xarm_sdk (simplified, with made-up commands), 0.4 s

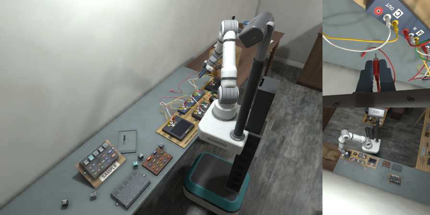R 384 -341 190, 44 36 -82, -61 79 2, 9. Base. Camera -178 1125 1279, 40 -61 -68, -85 -52 -4
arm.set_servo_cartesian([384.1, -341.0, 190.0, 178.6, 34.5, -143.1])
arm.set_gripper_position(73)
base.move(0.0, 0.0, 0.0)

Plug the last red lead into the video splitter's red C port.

arm.set_servo_cartesian([351.4, -349.0, 127.1, 179.0, 41.5, -142.5])
arm.set_gripper_position(1)
base.move(0.1, 0.0, 0.0)
